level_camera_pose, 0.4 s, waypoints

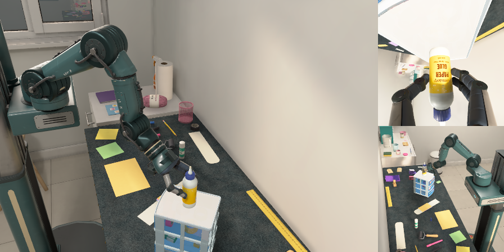R 22 575 615, 68 62 -40, 51 0 86, 35, tips 0 -26 122, 10 23 123, -10 23 123. Camera 834, 2 52 86, 100 -4 0
R505644404568562460551500586035t500500500i500500500m500500500

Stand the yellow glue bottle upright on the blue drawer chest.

R505646404568562460551500586021t500512497i500490498m500490498
